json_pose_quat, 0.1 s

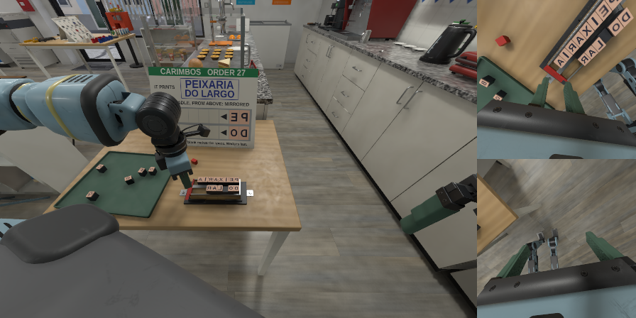R 400 -220 214, 0 0 -100, 0 -100 0, 110. L 405 289 77, 1 0 -100, -64 -77 -1, 30. Base. Camera 209 33 448, 64 29 -71, 41 -91 0
{"right": {"position": [0.400, -0.220, 0.214], "rotation": [0.001, 1.000, 0.000, -0.001], "gripper": 0.110}, "left": {"position": [0.405, 0.289, 0.077], "rotation": [0.002, -0.940, 0.341, -0.004], "gripper": 0.030}, "base": [0.000, 0.000, 0.000]}

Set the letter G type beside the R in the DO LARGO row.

{"left": {"position": [0.394, 0.338, 0.077], "rotation": [0.003, -0.988, 0.151, -0.004]}}
